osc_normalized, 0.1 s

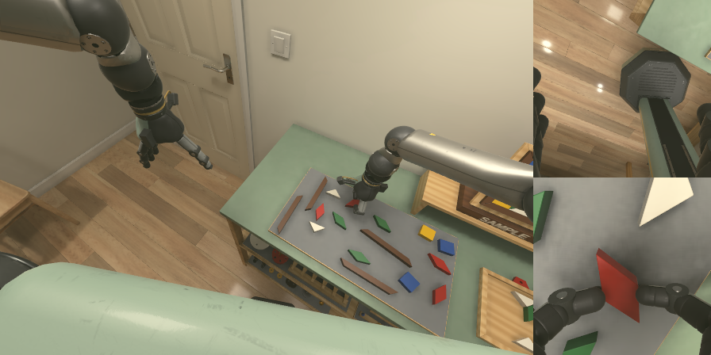R 556 -239 34, 1 1 -100, 100 0 1, 23, tips 0 -22 129, 23 95 135, 0 18 130, -23 95 136. L 427 288 321, 0 0 -100, 0 -100 0, 126, tips 0 76 145, 23 -74 147, 0 -74 147, -23 -74 147. Base. Camera 127 13 732, 57 10 -82, 17 -99 0

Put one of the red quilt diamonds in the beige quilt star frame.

[-0.010, -0.014, 0.040, -0.001, 0.001, 0.013, 0.88, 0.000, 0.000, 0.000, 0.000, -0.022, 0.004, 0.000, 0.000, 0.000, 0.000, -0.006, 0.004, 0.000, 0.000, 0.000, 0.000, 0.000, 0.000, -1.00, 0.000, 0.000, 0.000, 0.000, 0.000, 0.000, 0.000, 0.000, 0.000, 0.000, 0.000, 0.000, 0.000, 0.000, 0.000]
